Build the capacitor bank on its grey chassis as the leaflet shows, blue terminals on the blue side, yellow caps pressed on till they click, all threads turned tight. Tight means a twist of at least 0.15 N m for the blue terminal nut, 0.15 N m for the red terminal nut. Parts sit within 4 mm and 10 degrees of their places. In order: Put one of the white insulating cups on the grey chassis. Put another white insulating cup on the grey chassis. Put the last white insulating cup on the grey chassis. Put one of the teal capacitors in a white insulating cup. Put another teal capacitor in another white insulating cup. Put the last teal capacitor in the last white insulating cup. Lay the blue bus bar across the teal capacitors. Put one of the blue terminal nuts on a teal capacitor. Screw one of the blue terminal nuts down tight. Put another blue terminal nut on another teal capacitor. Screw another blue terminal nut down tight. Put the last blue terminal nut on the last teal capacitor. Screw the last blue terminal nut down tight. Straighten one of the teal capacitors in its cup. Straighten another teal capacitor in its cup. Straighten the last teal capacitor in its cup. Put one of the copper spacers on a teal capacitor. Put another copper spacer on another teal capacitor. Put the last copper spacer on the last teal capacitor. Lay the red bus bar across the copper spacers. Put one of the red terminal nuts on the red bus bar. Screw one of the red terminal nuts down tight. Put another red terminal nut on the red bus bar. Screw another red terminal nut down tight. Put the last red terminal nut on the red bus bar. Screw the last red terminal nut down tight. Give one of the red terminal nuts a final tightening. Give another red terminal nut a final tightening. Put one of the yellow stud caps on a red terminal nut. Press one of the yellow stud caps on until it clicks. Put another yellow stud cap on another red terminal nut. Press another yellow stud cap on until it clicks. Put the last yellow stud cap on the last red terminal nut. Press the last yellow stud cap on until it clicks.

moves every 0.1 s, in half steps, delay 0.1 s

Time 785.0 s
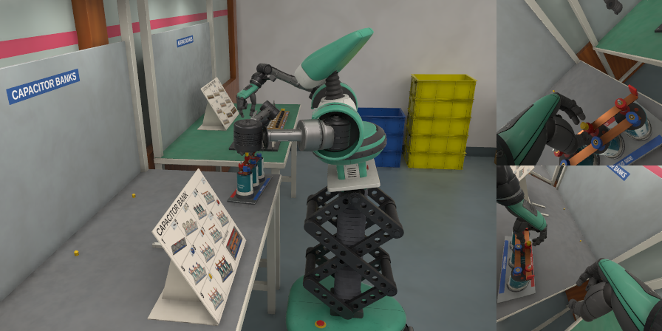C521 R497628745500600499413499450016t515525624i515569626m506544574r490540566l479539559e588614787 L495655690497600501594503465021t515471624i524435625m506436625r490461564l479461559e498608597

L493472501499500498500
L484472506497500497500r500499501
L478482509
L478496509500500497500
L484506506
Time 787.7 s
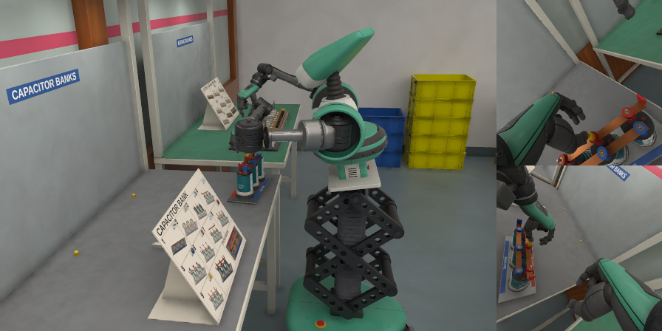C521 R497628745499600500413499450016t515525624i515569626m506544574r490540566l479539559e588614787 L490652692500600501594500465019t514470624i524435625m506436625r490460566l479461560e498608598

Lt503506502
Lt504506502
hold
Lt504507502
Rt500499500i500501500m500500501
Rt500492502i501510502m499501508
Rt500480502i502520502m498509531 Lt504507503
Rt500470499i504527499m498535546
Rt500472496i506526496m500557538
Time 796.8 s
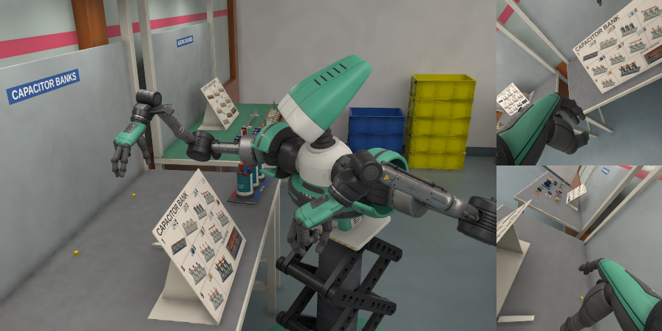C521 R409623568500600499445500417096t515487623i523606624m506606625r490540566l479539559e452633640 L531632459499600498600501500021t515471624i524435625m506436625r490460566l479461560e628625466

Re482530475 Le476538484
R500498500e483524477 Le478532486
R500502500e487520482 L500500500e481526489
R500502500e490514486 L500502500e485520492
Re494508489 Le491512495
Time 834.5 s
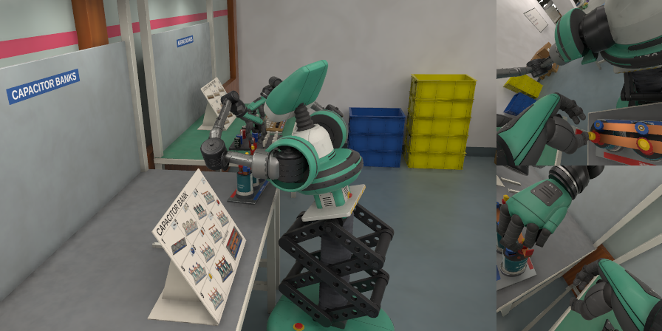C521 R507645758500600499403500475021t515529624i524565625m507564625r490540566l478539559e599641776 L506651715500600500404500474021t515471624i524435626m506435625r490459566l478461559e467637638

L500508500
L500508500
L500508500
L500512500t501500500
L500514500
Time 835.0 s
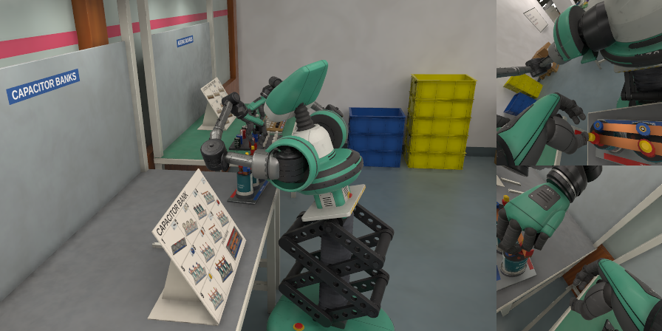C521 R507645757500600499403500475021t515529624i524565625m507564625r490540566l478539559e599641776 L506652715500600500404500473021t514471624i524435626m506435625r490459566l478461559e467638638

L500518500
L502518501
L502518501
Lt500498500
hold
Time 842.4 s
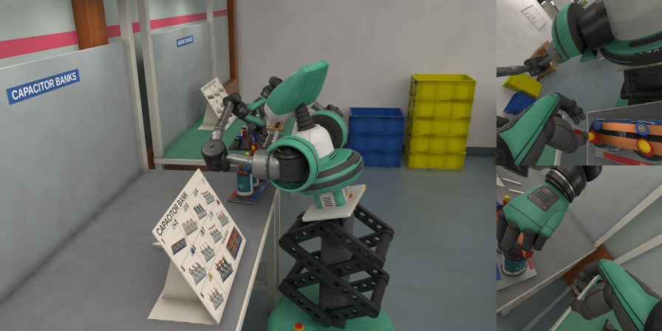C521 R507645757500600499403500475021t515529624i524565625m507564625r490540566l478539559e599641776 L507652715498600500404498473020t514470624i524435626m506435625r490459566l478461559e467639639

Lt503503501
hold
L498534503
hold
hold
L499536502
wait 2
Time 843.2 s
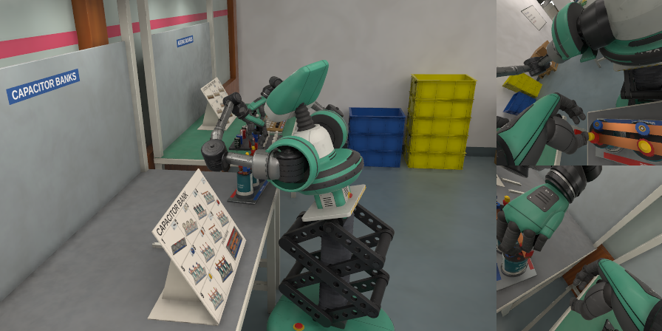C521 R507645757500600499403500475021t515529624i524565625m507564625r490540566l478539559e599641776 L507652715498600500404498473021t514471624i524435626m506435625r490459566l478461559e467639639

hold
L496538502
Lt503503502
L496540502
Lt504503502
hold
Lt504503501
L496538502
L492526502
L487514501
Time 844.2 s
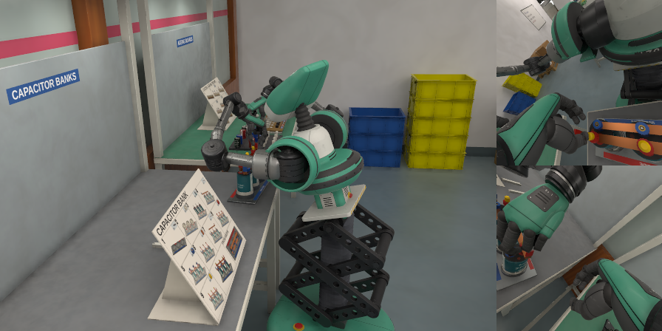C521 R507645757500600499403500475021t515529624i524565625m507564625r490540566l478539559e599641776 L506652715498600500404498473020t515470624i524435626m506435625r490459566l478461559e467639639

L481506500
L479498496t503506502
L484494495t500503501
Lt498499499
L500500500t497497499
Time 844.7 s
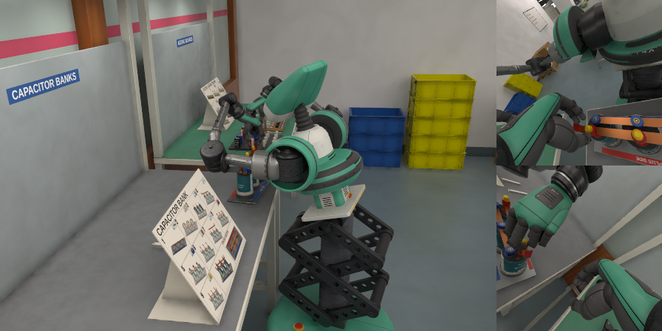C521 R507644757500600499403500475021t515529624i524565625m507564625r490540566l478539559e599641777 L503652714500600500404500473024t518474626i524435626m506435625r490459566l478461559e466639638

hold
hold
hold
L509492501
L516486501
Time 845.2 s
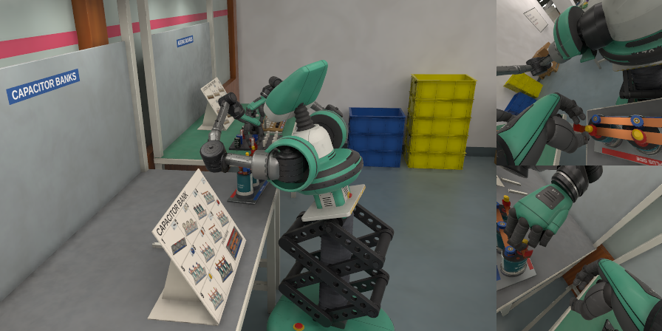C521 R507645757500600499403500475021t515529624i524565625m507564625r490540566l478539559e599641777 L503652715500600500404500473021t516471625i524435626m506435625r490459566l478461559e466639638

L521492501
L519504500
L512510500
L504508501
L501508498
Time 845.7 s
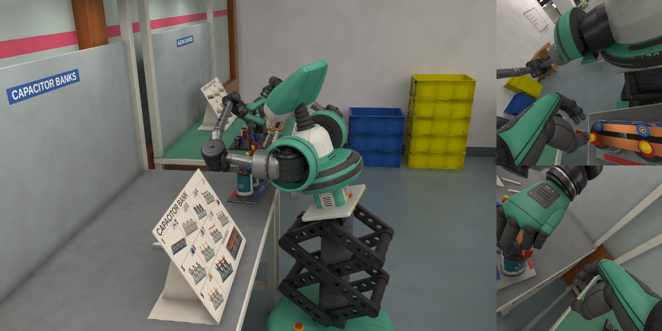C521 R507645758500600499403500475021t515529624i524565625m507564625r490540566l478539559e599641777 L507651715500600500404500473021t516471625i524435626m506435625r490459566l478461559e467639639

L501510498
L500512500
L499512502
L499516502t499500500
L499518502500500500500
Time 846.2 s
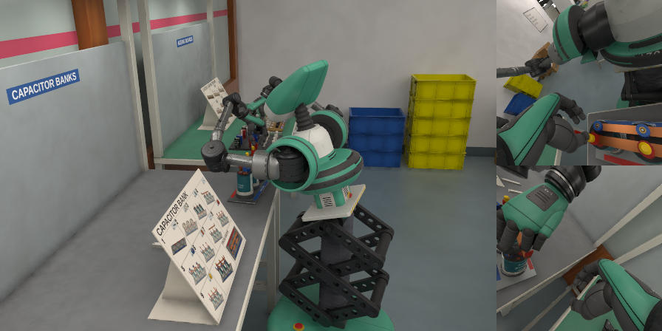C521 R507645757500600499403500475021t515529624i524565625m507564625r490540566l478539559e599641776 L507652715500600500404500473021t515471625i524435626m506435625r490459566l478461559e467640639

L499520502t499501500
L499520502
L499520502
hold
Lt499502501
Lt499503501
Rt500497500i500504500m500504500 L499516502t500506501i500497500m500497500
Rt500491500i500509500m500510500 L499500502t500513501i500492500m500492500
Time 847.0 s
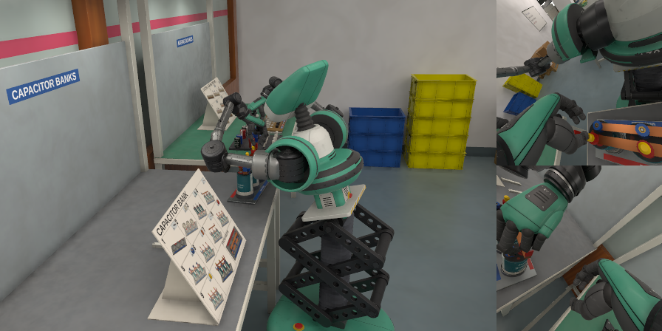C521 R507645757500600499403500475022t515528624i524566625m507565625r490540566l478539559e599641776 L507652715499600500404499473021t515470624i524434626m506434625r490459566l478461559e467640639

Rt500486500i500514500m500515500 L496478499t500521500i500487499m500487500e500486500
Rt500483500i500516500m500517500 L480456494t500527499i500484499m500484500e497466493
L465440484t500514500i500487500m500487500e493448481
L446434477t500503500m500493500e492438471
L434432474t500497501e494440470
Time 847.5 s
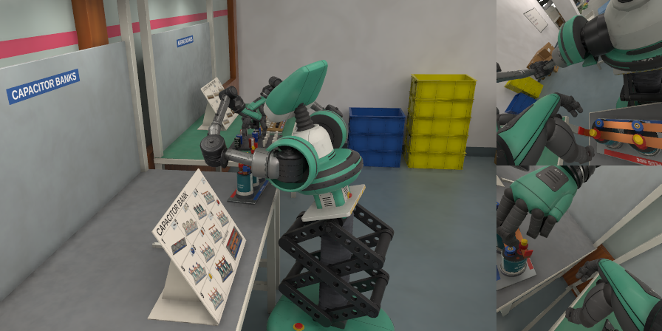C521 R507645757500600499403500475061t515509624i524585625m507585625r490540566l478539559e599641777 L501642712500600500404500473065t515495624i524415626m506415626r490459566l478461559e466630636

L426432471t500497500e497446475
L426436471498500499500e501448479
L426434471e506446483
L430444471
L441460476
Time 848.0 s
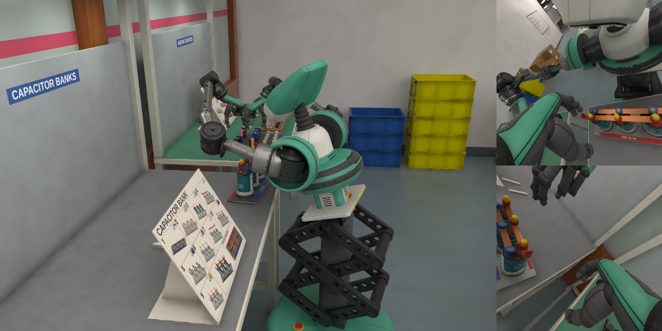C521 R507645758500600499403500475062t515508624i524585625m507586625r490540566l478539559e599641776 L482625704501600500404501473063t515492624i524414626m506415626r490459566l478461559e467618630

L456482483e503482495
L475494491e502486494
L491498496500500500500
hold
hold
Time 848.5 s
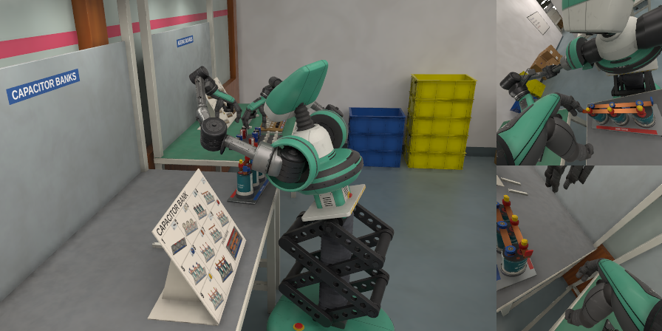C521 R507645758500600499403500475062t515508624i524585625m507586625r490540566l478539559e599641776 L476623702501600500404501473063t515492624i524414626m506415626r490459566l478461559e467615629

hold
hold
L503500499
R501500498
hold
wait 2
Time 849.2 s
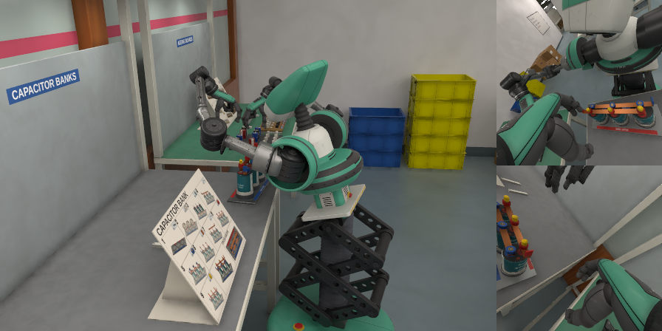C521 R507645757500600499403500475062t515508624i524585625m507586625r490540566l478539559e599641776 L476623702501600500404501473063t515492624i524414626m506415626r490459566l478461559e467615629

hold
hold
hold
hold
hold
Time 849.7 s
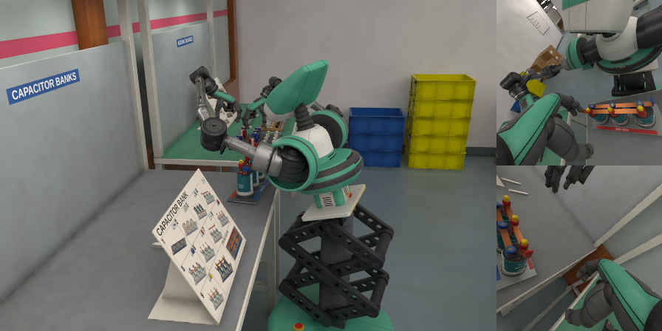C521 R507645757500600499403500475062t515508624i524585625m507586625r490540566l478539559e600641776 L476623702501600500404501473063t515492624i524414626m506415626r490459566l478461559e467615629

hold
hold
hold
hold
hold
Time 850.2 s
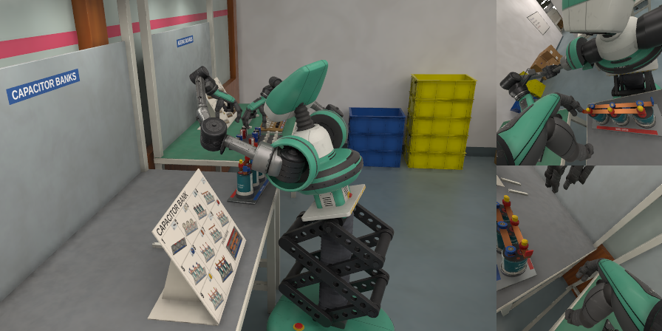C521 R507645757500600499403500475062t515508624i524585625m507586625r490540566l478539559e600641776 L476623702501600500404501473063t515492624i524414626m506415626r490459566l478461559e467615629

done
